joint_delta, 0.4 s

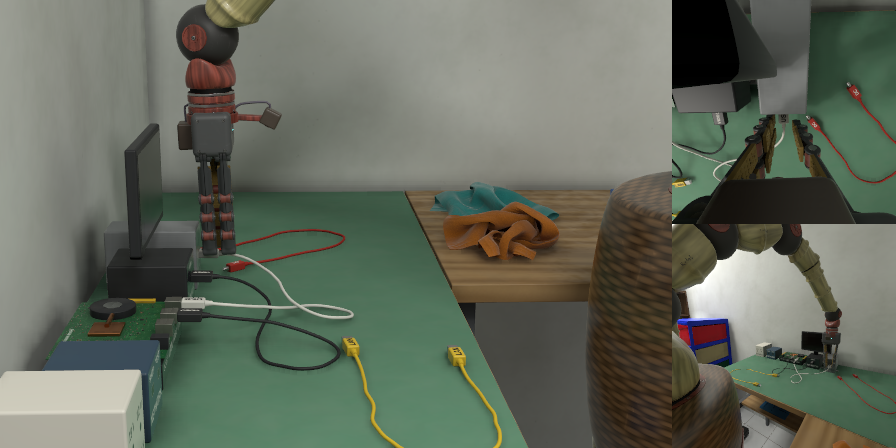R joints -23 40 24 71 -1 47 -23, 662 265 69, -2 -2 -100, 72 -69 0, 27. Torso joints 246. Base. Camera -336 1111 432, 65 -71 -26, -74 -68 0

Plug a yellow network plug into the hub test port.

R480410530591502470593500 B500500500
